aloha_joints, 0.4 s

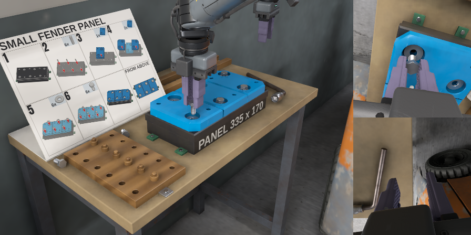R joints -13 30 -8 94 -62 -59 65, 289 -321 112, 0 0 -100, 17 -99 0, 40. L joints -36 21 -18 110 -17 -68 138, 164 207 106, 0 -1 -100, 100 9 0, 18. Torso joints 727. Base. Camera -361 831 511, 60 -64 -48, -74 -68 -1
[-0.623, 0.371, -0.311, 1.913, -0.293, -1.189, 2.403, 0.19, -0.230, 0.529, -0.139, 1.634, -1.082, -1.029, 1.127, 0.42, 0.727, 0.000, 0.000, 0.000]

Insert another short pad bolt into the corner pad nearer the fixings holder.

[-0.600, 0.380, -0.339, 1.888, -0.266, -1.198, 2.402, 0.13, -0.231, 0.529, -0.139, 1.635, -1.082, -1.029, 1.127, 0.42, 0.727, 0.000, 0.000, 0.000]
